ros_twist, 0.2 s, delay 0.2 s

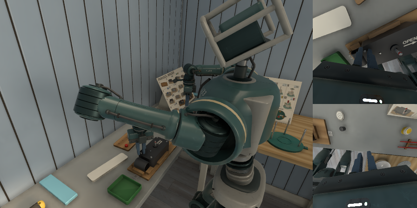R 327 -315 1028, 0 0 -100, 34 -94 0, 15. L 371 100 926, 0 0 -100, -63 -78 0, 14. Base. Camera -48 632 1494, 48 -76 -43, -84 -54 1

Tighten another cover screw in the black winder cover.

right_twist: {linear: {x: 0.000, y: 0.000, z: 0.000}, angular: {x: 0.00, y: 0.00, z: 0.00}}
right_gripper: {position: 0.015}
left_twist: {linear: {x: 0.002, y: -0.001, z: -0.003}, angular: {x: -0.01, y: 0.01, z: 0.02}}
left_gripper: {position: 0.000}
cmd_vel: {linear: {x: 0.000, y: 0.000}, angular: {z: 0.00}}
